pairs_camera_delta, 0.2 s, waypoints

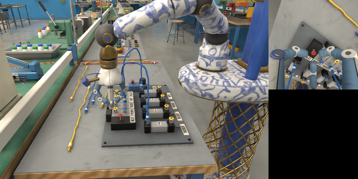R -85 55 729, 1 90 44, -12 -44 89, 30, tips 0 -23 132, 20 12 133, -20 11 133. Base. Camera 1309, -1 -89 -45

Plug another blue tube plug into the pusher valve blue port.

position x=-38 y=-29 z=+46 rotation rx=-1.1 ry=-5.4 rz=-2.2 grip=-1 thumb thumb_x=+0 thumb_y=+0 thumb_z=+0 index index_x=+0 index_y=+0 index_z=+0 middle middle_x=+0 middle_y=+0 middle_z=+0 | base forward=+0 left=+0 turn_left=+0.0
